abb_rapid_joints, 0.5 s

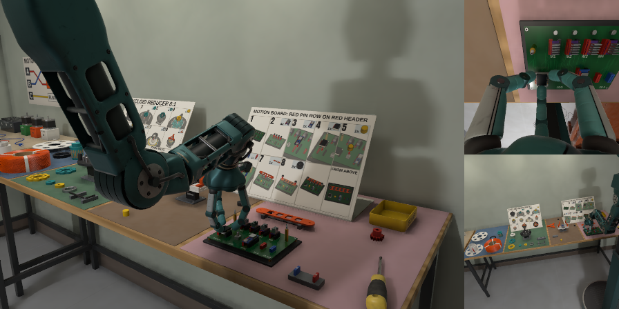R joints 5 14 89 34 -82 122, 499 22 42, 0 0 -100, -58 -81 0, 25, tips 0 -20 152, 20 11 154, -17 10 153. Torso joints 737. Base. Camera -184 -436 414, 82 52 -24, 53 -85 -2
MoveAbsJ [5.4,14.0,89.3,34.1,-82.1,121.8], vmax, fine, tool0;
g_MoveTo 24.9;
Set_thumb [0.0,-20.3,152.4];
Set_index [19.6,11.3,153.7];
Set_middle [-16.8,9.7,152.8];
Set_torso [736.7];
Set_base [0.0,0.0,0.0];

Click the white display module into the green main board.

MoveAbsJ [5.5,14.1,91.3,34.1,-83.9,122.9], vmax, fine, tool0;
g_MoveTo 30.8;
Set_thumb [0.0,-23.8,152.4];
Set_index [20.4,11.9,152.7];
Set_middle [-21.2,12.2,152.5];
